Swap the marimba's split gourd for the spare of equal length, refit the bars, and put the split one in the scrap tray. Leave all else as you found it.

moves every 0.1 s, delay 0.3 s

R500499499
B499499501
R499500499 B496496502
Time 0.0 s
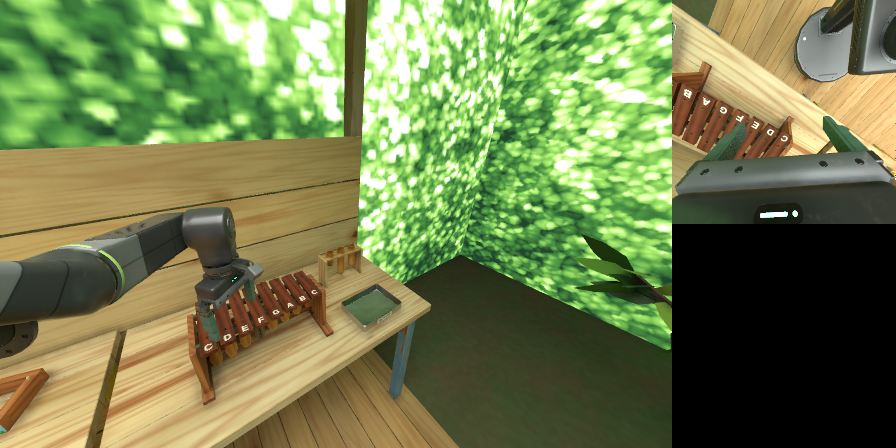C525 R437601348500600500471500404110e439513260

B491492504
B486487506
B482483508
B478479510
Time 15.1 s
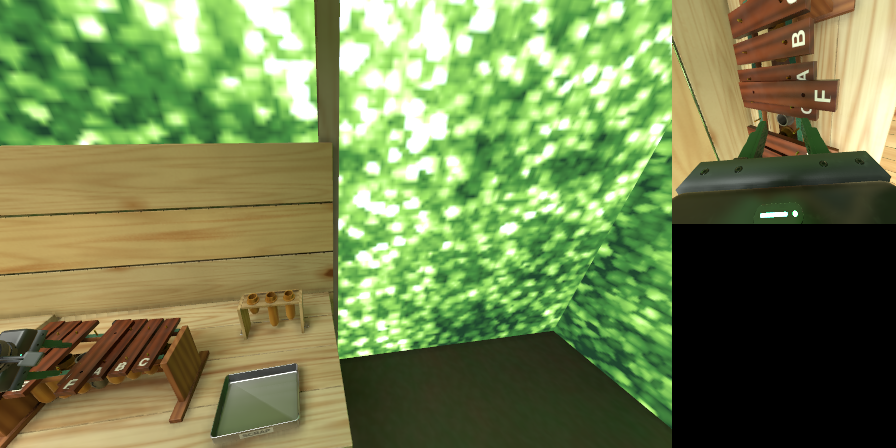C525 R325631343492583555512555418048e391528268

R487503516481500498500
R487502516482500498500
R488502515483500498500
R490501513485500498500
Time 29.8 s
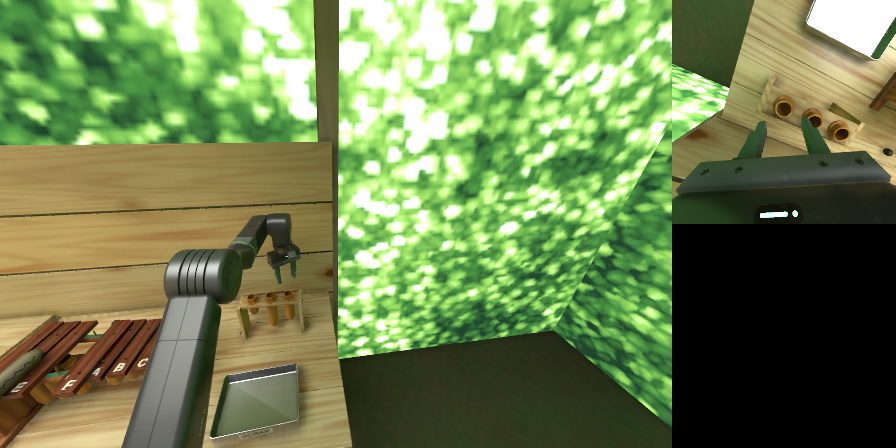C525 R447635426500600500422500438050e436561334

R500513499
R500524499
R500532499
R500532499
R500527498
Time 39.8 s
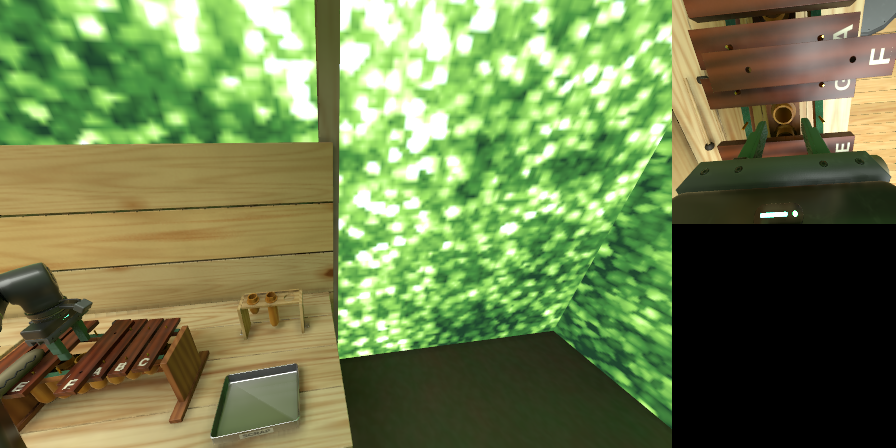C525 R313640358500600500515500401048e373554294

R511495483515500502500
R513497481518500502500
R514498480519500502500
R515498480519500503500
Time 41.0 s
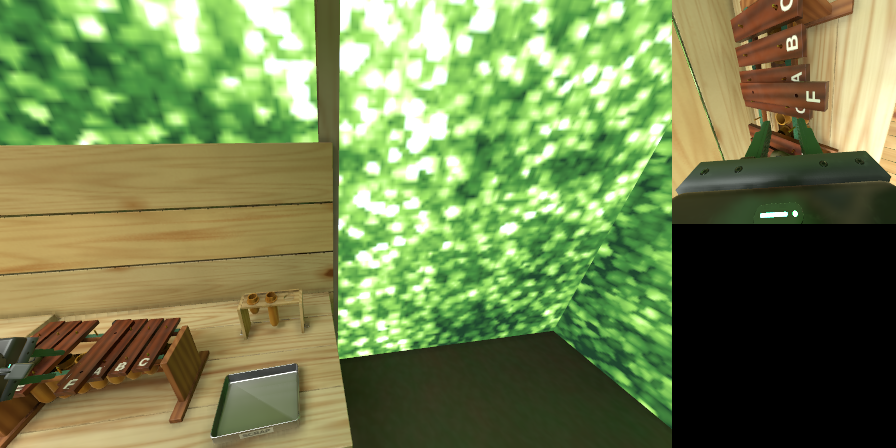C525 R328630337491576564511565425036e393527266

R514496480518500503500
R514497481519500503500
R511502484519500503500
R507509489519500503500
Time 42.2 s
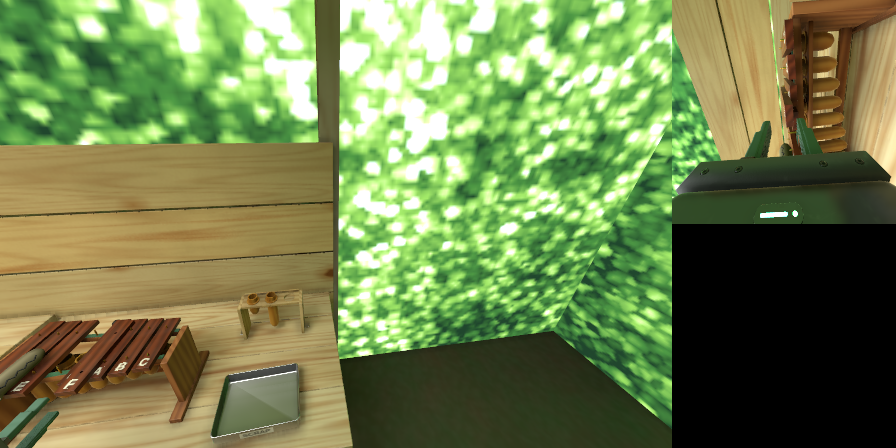C525 R338640321485504599501600496036e366547265

hold
hold
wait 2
R501500500
R502500501
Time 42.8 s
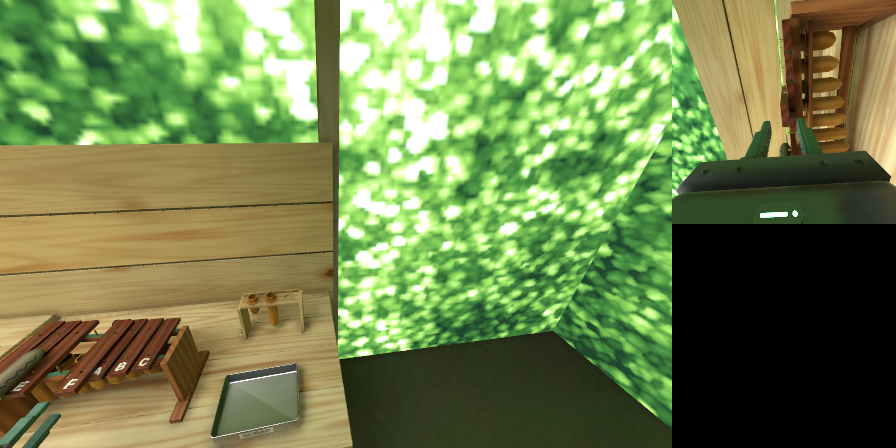C525 R338641321485500599500600500036e361552266

hold
R501499501
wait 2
R500500505
R499500511
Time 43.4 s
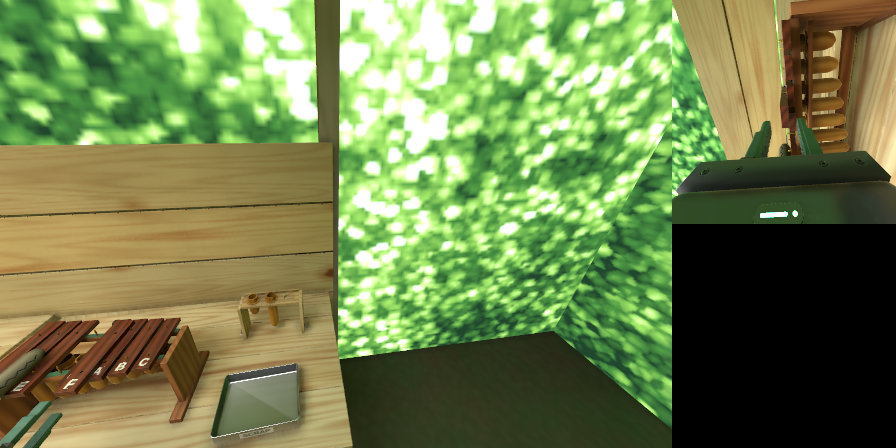C525 R338642321485500599500600500036e361552266

R499500519
R498500524
R498499523
R498499517
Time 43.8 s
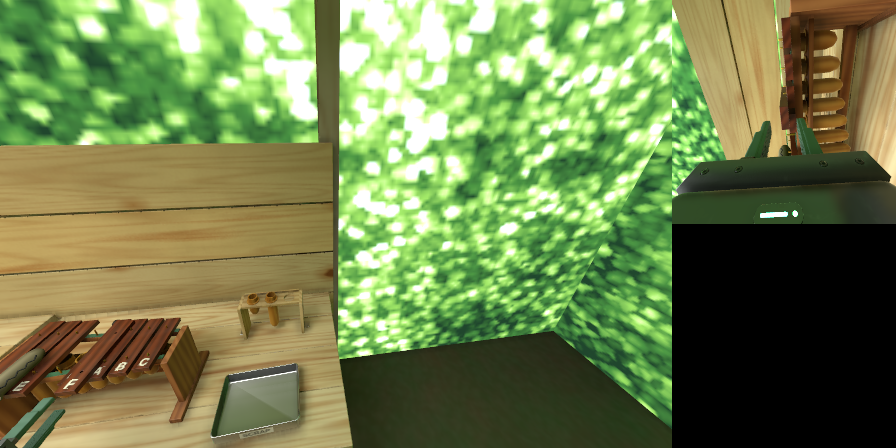C525 R338642324485500599500600500036e362552268

R499499511
R500499507
R500499503
hold
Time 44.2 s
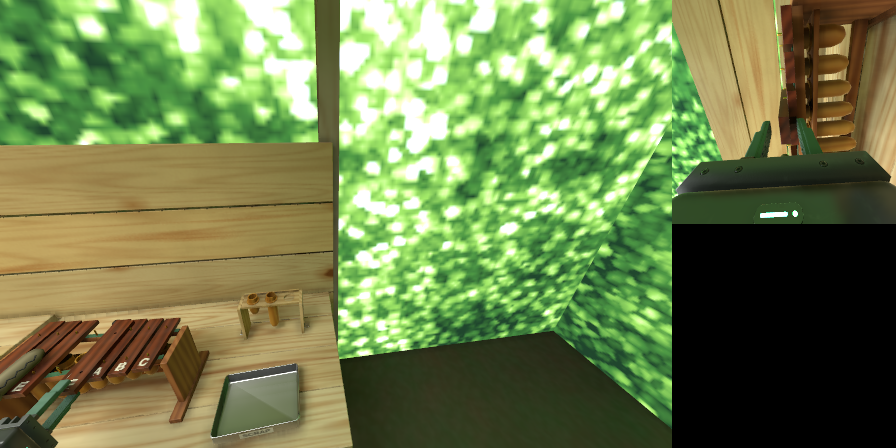C525 R336642333485500599500600500036e364553276

hold
R501500500500500500464
hold
hold
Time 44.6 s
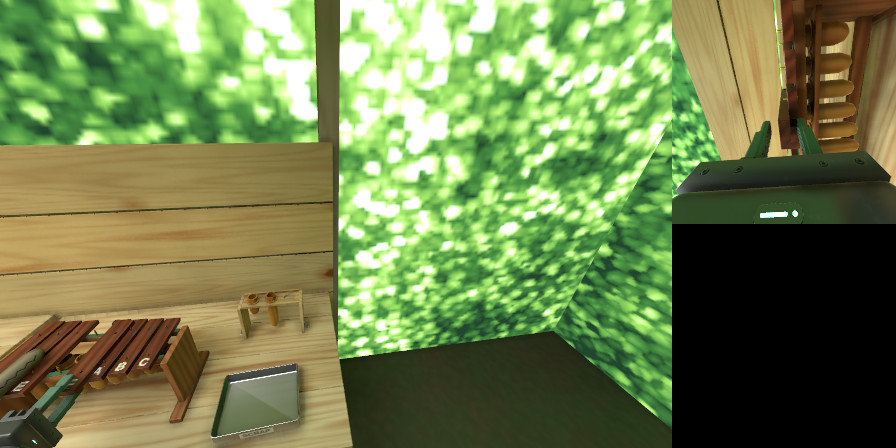C525 R336642335485500599500600500036e364553278

R501499499
hold
hold
hold
hold
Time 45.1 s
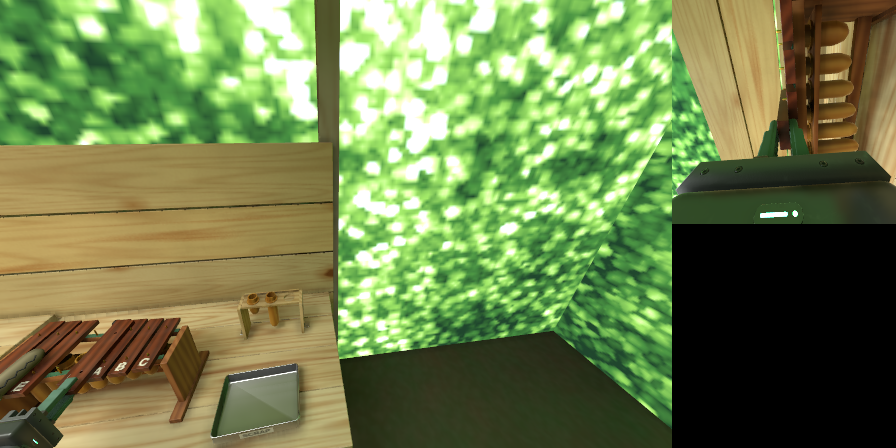C525 R336642335485500599500600500014e364553278

hold
hold
R501499499
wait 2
R501494499
R501490499
R501488499
R499489499501500501500
R494493501
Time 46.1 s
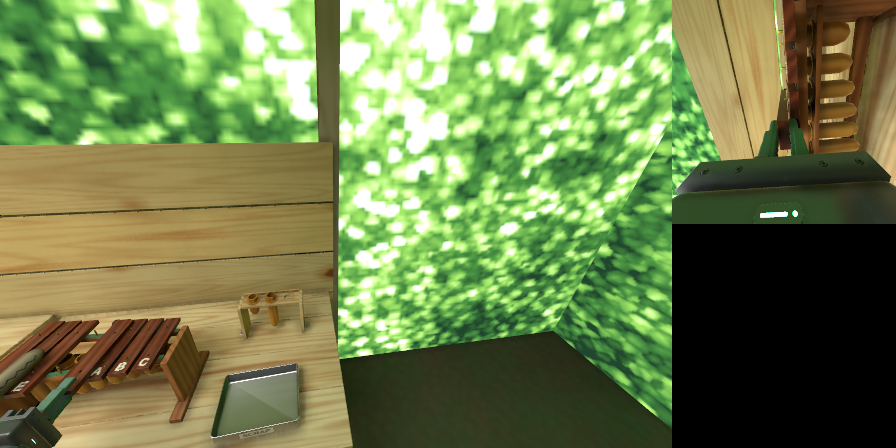C525 R336640335485501599501600499014e365552278

R486497503501500500500
R472499505
R461499506
R463499506
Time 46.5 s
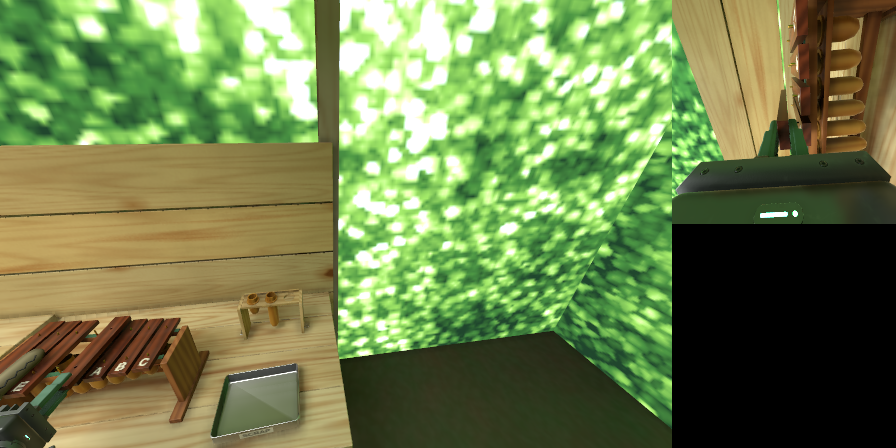C525 R334637336485500599500600500014e367549276

R472499505
R484500503
R494501500
R499501499
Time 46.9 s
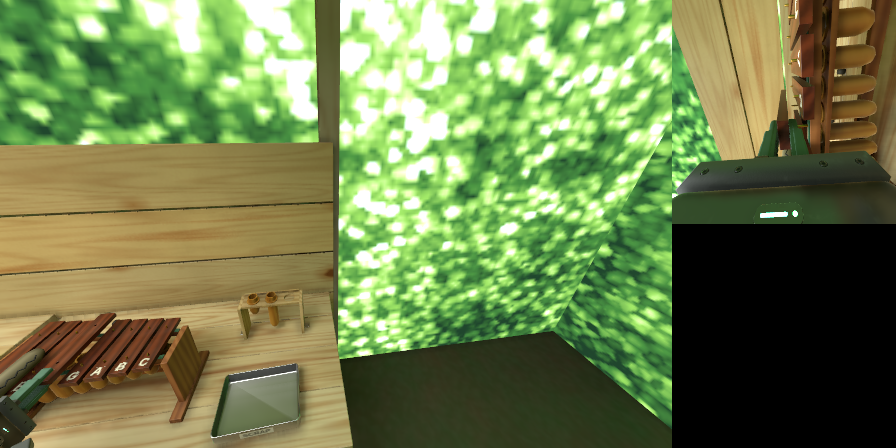C525 R319637338486500599500600500014e363553275

R501502500
hold
hold
hold
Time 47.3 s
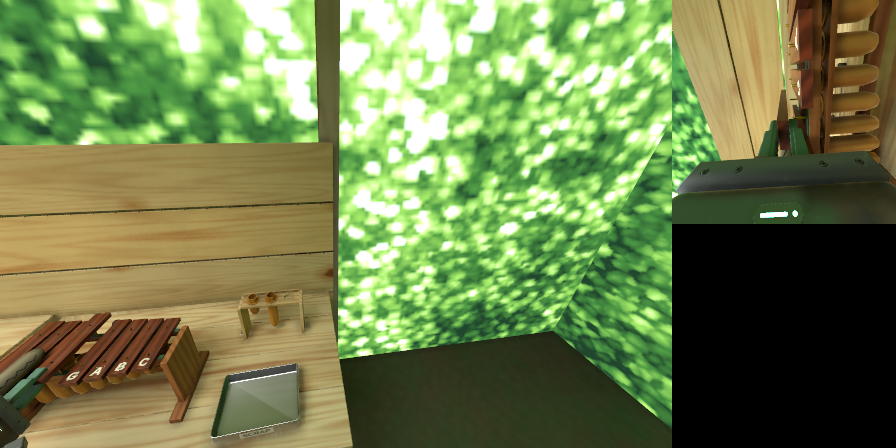C525 R316638339485500599500600500014e361555275

hold
R501499499
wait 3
R501501499
R501503499
R501504500501501500500
R501504500
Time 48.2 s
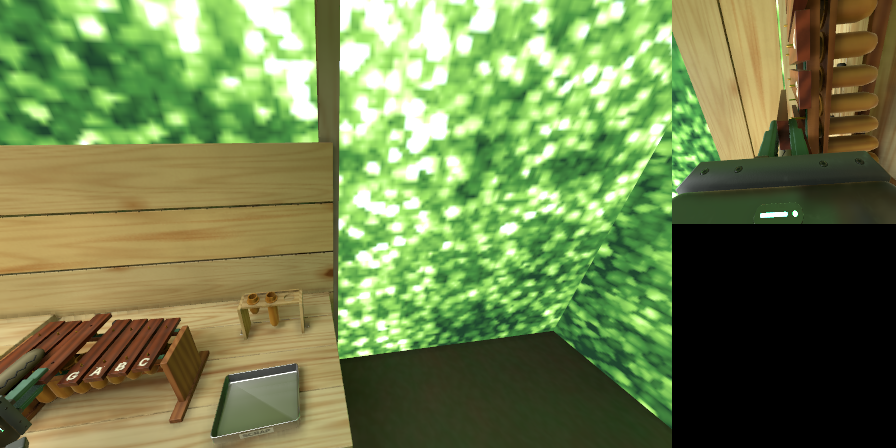C525 R316639339485500599500600500014e361556275

R500504499
R500504499
R501504500
R501504500
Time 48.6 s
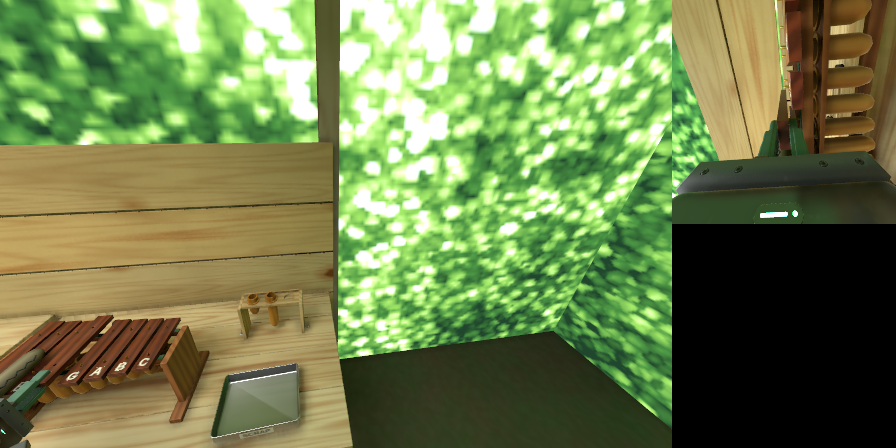C525 R316641339486500599500600500014e360558275

R501504500
R501504499
R501504499
R501504499500500500520
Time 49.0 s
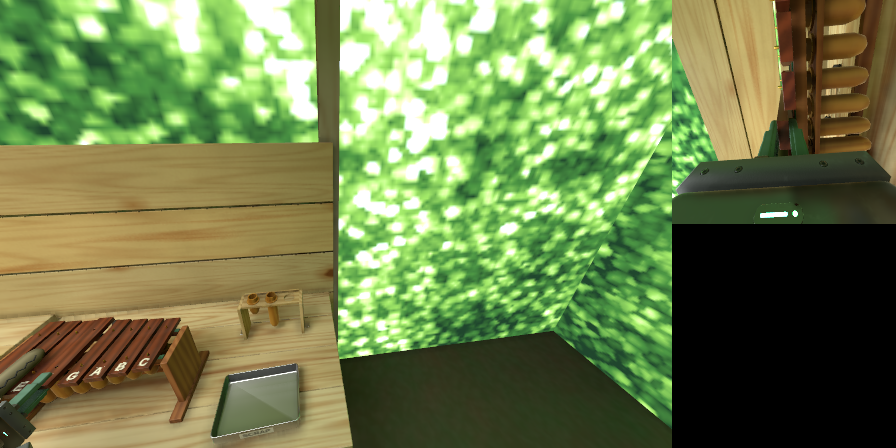C525 R316643339486500599500600500014e359560276

hold
hold
R501499500
hold
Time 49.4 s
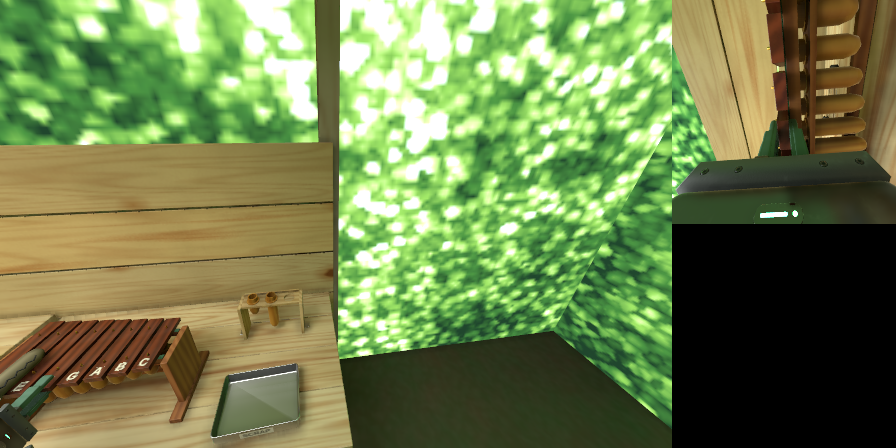C525 R316645339486500599500600500014e358561276

hold
hold
hold
R502499493
R503499485
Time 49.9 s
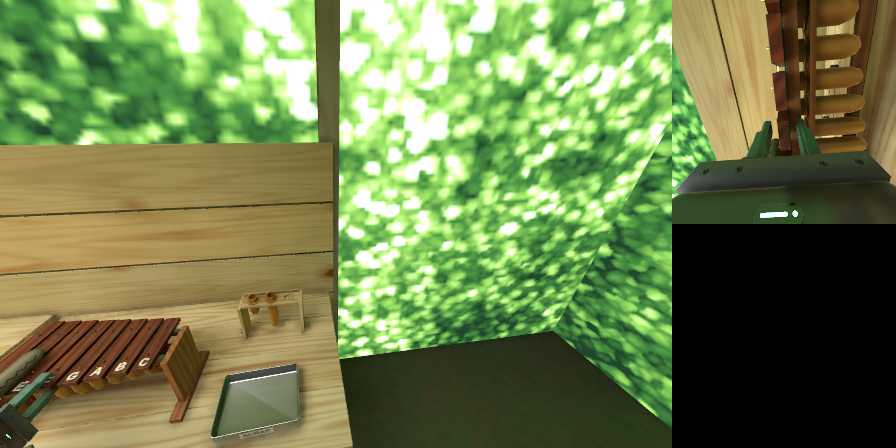C525 R316645339486500599500600500034e357561276

R503497478499500501500
R504495476498501501500
R504488483496503503500
R504480491494506505500
R504472495491509507500
